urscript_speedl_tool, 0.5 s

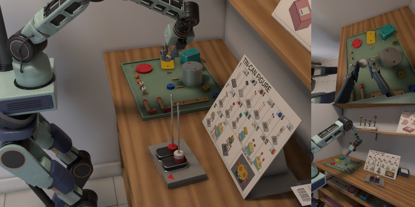R 19 846 1666, -27 81 51, 95 12 30, 29. Base. Camera 1012, -2 54 84, 100 4 0

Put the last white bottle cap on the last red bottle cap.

speedl(in_tool([-0.110, -0.111, -0.180, -0.36, 0.18, 0.59]), a=5)
rq_move(254)
set_base([0.000, 0.000, 0.000])
